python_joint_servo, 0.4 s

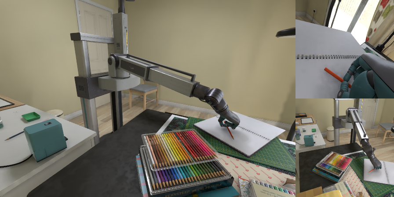R joints 14 80 286 33 -56 -40, 873 -93 21, -6 20 -98, 96 29 1, 0, tips 18 39 103, 20 54 102, 7 32 70, -8 28 64, -17 30 56. Torso joints 606. Camera 787 -888 412, -44 84 -32, 88 47 2
arm.servo_j([0.241, 1.394, 0.286, 0.583, -0.969, -0.695])
arm.gripper.move(0.000)
arm.move_thumb(0.018, 0.039, 0.103)
arm.move_index(0.020, 0.054, 0.102)
arm.move_middle(0.007, 0.032, 0.070)
arm.move_ring(-0.008, 0.028, 0.064)
arm.move_little(-0.017, 0.030, 0.056)
torso.move(0.606)

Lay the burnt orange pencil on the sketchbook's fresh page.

arm.servo_j([0.241, 1.386, 0.287, 0.586, -0.963, -0.700])
arm.move_thumb(0.020, 0.052, 0.094)
arm.move_index(0.023, 0.041, 0.093)
arm.move_middle(0.007, 0.032, 0.071)
arm.move_ring(-0.008, 0.029, 0.063)
arm.move_little(-0.016, 0.031, 0.057)
